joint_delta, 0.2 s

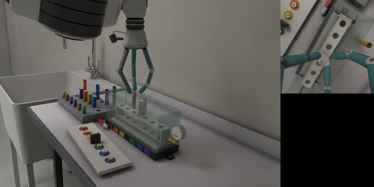R joints 48 69 -48 113 74 -95 53, 513 -421 177, 6 -1 -100, 96 -26 6, 27, tips 0 -21 200, 17 10 199, -17 10 199. Torso joints 485. Base. Camera -109 -895 411, 77 56 -30, 60 -80 5

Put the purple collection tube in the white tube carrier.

R552416472485487445553501t500500500i500500500m500500500 B500500500
